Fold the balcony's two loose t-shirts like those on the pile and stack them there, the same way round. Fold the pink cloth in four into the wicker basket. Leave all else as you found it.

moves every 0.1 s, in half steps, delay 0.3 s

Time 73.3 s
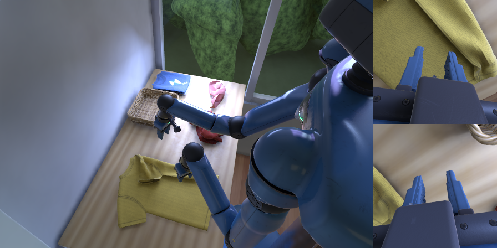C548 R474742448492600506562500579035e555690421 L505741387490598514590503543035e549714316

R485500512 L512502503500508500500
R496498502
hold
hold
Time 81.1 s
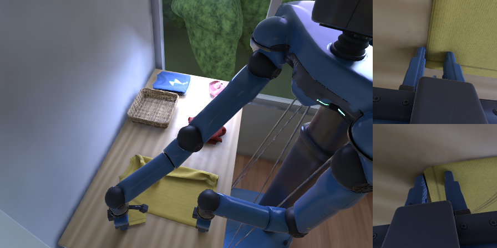C548 R443758343495600499476500597030e507675388 L522758342500600501528500596030e600717331

R500506500
hold
L498504499
hold
R502504501500500500494 L500504500498500499494
R501504503
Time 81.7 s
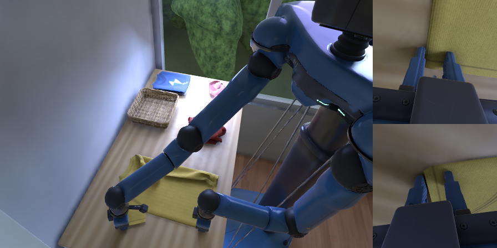C548 R443758343495600499476500597030e507674388 L522758342500600500528500596030e600717331

R500506504500500500490 L501504503500500500490
R500506504
R499506506500500500490 L501502503500500500490
R499506506 L501504503
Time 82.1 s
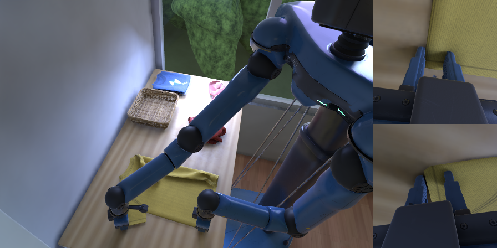C548 R443758343495600499476500597030e507675388 L522758342500600500528500596030e600717331

R499506506 L500504504498500499496
R500506504498500499490 L501504506
R500506504500500500490 L500504504500500500497
R501506503500500500497 L501504503
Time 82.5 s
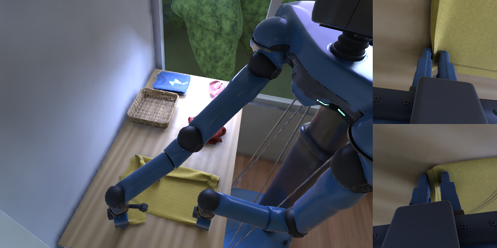C548 R442758344495600499476500597020e507676389 L523758342500600500528500596010e600717331

R501506506500500500495 L501504503
R501508506 L501504506
R500508504
hold
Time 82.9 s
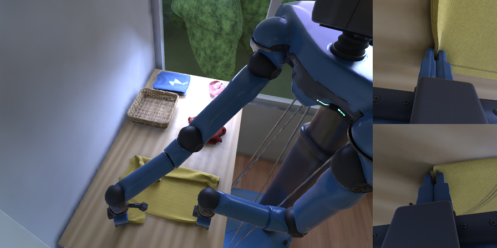C548 R442758345494600499476500597005e508677390 L523758343500600500528500596005e600717331

R501508503500500500490
hold
hold
hold
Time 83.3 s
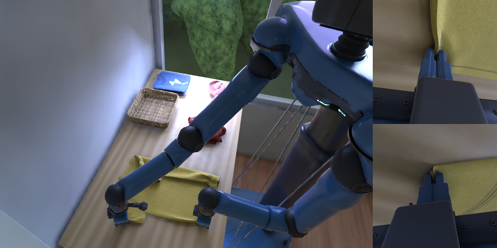C548 R442758345494600499476500597004e508677390 L523758344500600500528500596005e600717331

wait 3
R502506504498502499500 L499502502
R502496508497504501500 L501498503501500503500
R503484514496506502500 L501492506
R507468519492510505500 L502484508501500506500
R509454524487514506500 L504478509502500508500
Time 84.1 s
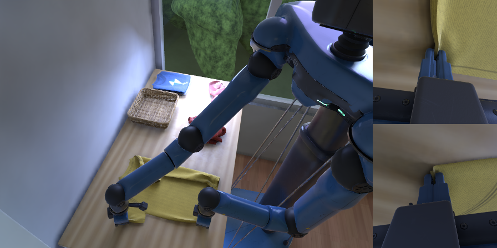C548 R442758345494600498476500597004e508678390 L523758344500600500528500596005e600717331

R511452528486516508500 L505478510501500510500
R512456531489514507500 L504480512501498510500
R511462532489514507500 L503482514502498508500
R510464534487516506500 L503484514500500507500
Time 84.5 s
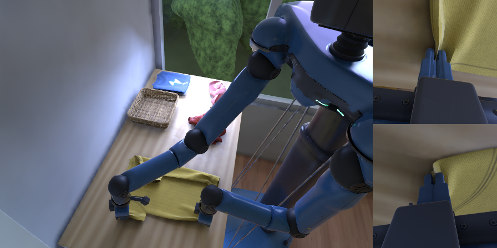C548 R443752349491599493483506598004e515690397 L523755345496600501528500596005e602717331

R511466535483518504500 L503484514499500506500
R512468538480520502500 L503484514499500506500
R513470541478522501500 L505486515499500506500
R514472542478522501500 L506488518497498505500
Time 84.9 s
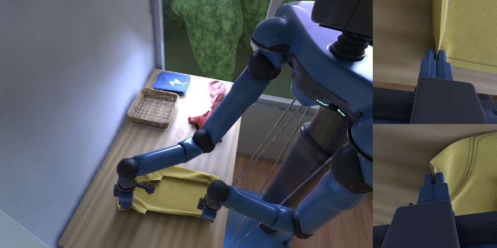C548 R445743356484597485494514599004e523699405 L524751348489599502527501596005e605717330

R513476543480522502500 L506490518496498507500
R512482545478522501500 L506492518496500507500
R514490546479520499500 L506496518495500504500
R514498546479520496500 L505498519493498503500
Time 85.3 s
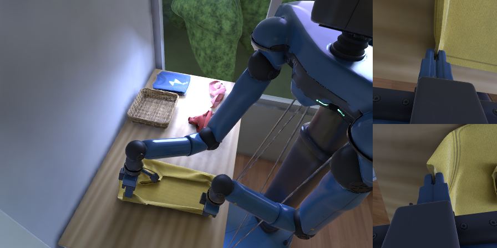C548 R448736365478594473509530595004e529705413 L525748352485599500526504596005e606717330

R513502548479520496500 L505500519494498501500
R514502551479518496500 L506500520494500501500
R515504549480518495500 L507500519493500500500
R515506549481518493500 L506502518493498500500
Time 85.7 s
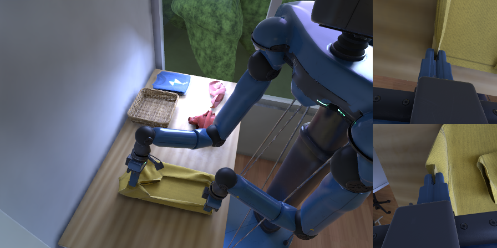C548 R451733376473588460526546585004e539711423 L527747356481598495525510596005e607717330

R515512549484514492500 L504504517493498500500
R514516546485512493500 L506506518492500498500
R512522545485512493500 L507508516492500498500
R513526543486512492500 L505512515492500498500
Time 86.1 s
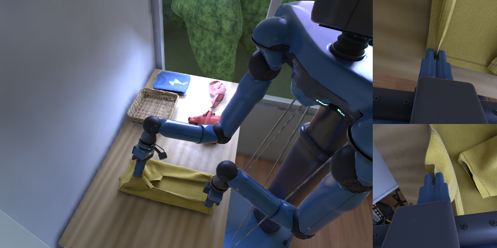C548 R454734388471582451539557573004e546714429 L528747360480597490524515596005e605717330

R513528543489510491500 L505512515492500498500
R513530543493508493500 L505512515493500496500
R512532542494508494500 L505512515493500496500
R511534540494506494500 L503514514493500496500
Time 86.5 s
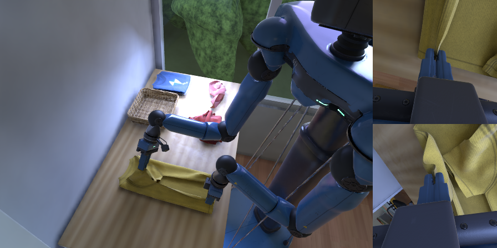C548 R457739396471579446547561564004e551715432 L529749363482597484524520595005e603717331

R510536537497504493500 L503516514494498494500
R511536535499504494500 L503516514494500494500
R509532527499502494500 L503514511494500494500
R506524518500502496500 L503510507496500495500
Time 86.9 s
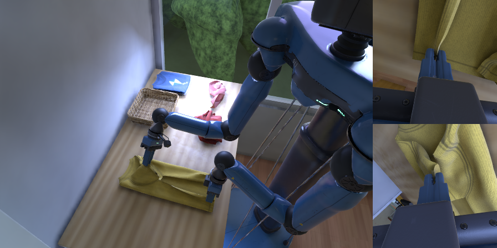C548 R460746406472577443553562557004e555716434 L530752367485596479525525594005e601717333

R501512510
R502504504
L500500500
hold
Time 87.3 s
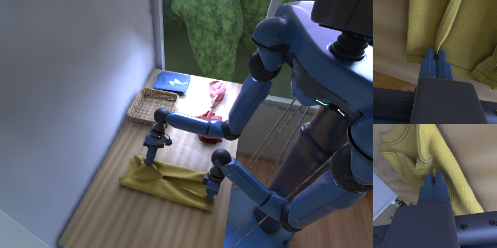C548 R462753412474578443557561556004e556716435 L530755369489596475526528593005e598717336

hold
hold
R500500500500500500512 L500500500500500500512
hold
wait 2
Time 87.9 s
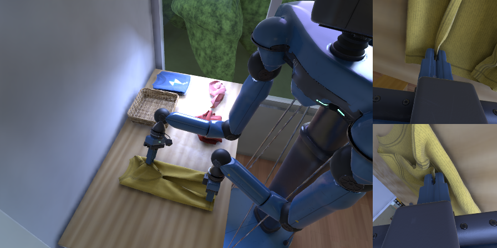C548 R462753412474578443557560556004e556716435 L530755369489596475526527593005e598717336

hold
hold
hold
hold
hold
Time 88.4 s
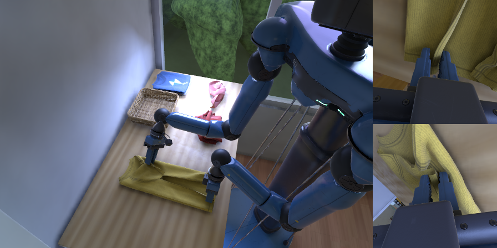C548 R462753412474578443557560556016e556716435 L530755369489596475526527593017e598717336

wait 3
R506498509 L503498507506500499500
R514498520 L505498515514500497500
R523496528 L507496523520500494500
R530492535506500499504 L509492531524500491503
R535484538517500496500 L509488531523500493500
R535474535525498494506 L508486526519502495505
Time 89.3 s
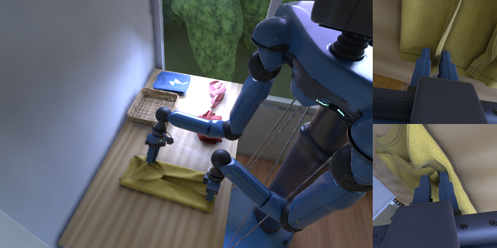C548 R464753415474578443557560556016e557716435 L531755371491598482526520594017e598717335

R530472521525490497500 L503484514513506501500
R524474510524480503500 L500484504509510505500
R520476505523476505500 L499484502506512506500
R518476504522478506504 L500484500503512507503
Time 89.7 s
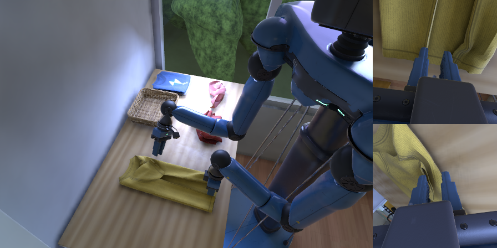C548 R472748423477586455556550566022e561717434 L533752378494600498529504596022e599717335

R518476504520478505500 L499484497503510507500
R518476504521478504500 L499484497505510508500
R517478503522478506500 L499482494505512508500
R515478502520476505503 L498484492505512508504
